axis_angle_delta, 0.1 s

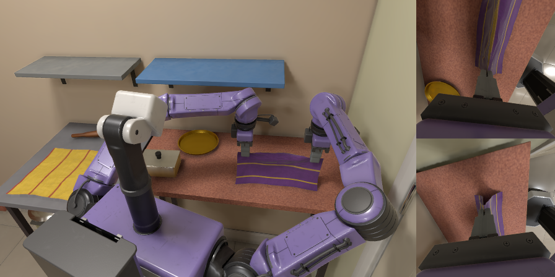R 535 -305 910, 12 3 -99, -96 -26 -12, 2. L 474 -84 909, 11 3 -99, -94 -31 -12, 2. Base. Camera -252 -359 1536, 70 40 -59, 46 -89 -6

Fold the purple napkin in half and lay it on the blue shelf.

right position: -0.5 1.5 3.4; rotation: 0.36 -0.92 0.12 4.1
left position: -0.8 1.4 3.5; rotation: 0.39 -0.86 -0.32 4.7; gripper: 0.2
base: 0.0 0.0 0.0
